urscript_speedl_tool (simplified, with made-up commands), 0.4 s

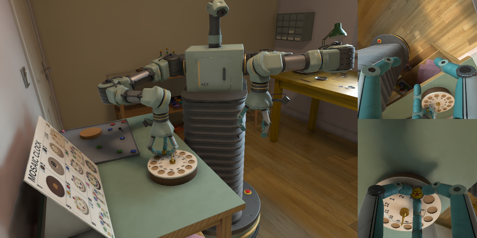R -91 526 895, 0 100 0, 91 -1 42, 24, tips 0 -20 132, 17 9 132, -17 9 132. L 267 421 861, 0 100 0, 24 0 -97, 80, tips 0 48 147, 42 -24 147, -41 -24 146. Base. Camera 1368, -2 39 92, 100 6 0

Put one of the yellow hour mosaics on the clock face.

right: speedl(in_tool([0.001, 0.000, 0.005, 0.00, 0.00, 0.00]), a=5)
right: rq_move(209)
right: set_thumb([0.000, -0.008, 0.003])
right: set_index([0.011, 0.006, 0.004])
right: set_middle([-0.009, 0.006, 0.003])
left: speedl(in_tool([0.000, 0.000, 0.000, 0.00, 0.00, 0.00]), a=5)
left: rq_move(112)
left: set_thumb([0.000, 0.000, 0.000])
left: set_index([0.000, 0.000, 0.000])
left: set_middle([0.000, 0.000, 0.000])
set_base([0.000, 0.000, 0.000])
